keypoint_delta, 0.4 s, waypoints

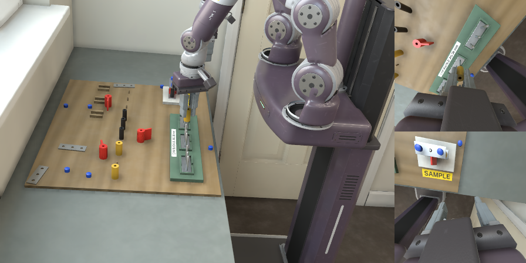R 86 614 1557, 0 100 -1, -38 1 92, 68. L 40 645 1173, 0 100 1, 92 -1 40, 17. Base. Camera 759, 5 52 85, 99 -11 0

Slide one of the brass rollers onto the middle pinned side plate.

R500500500 L500503501484501492516500506 B500500500
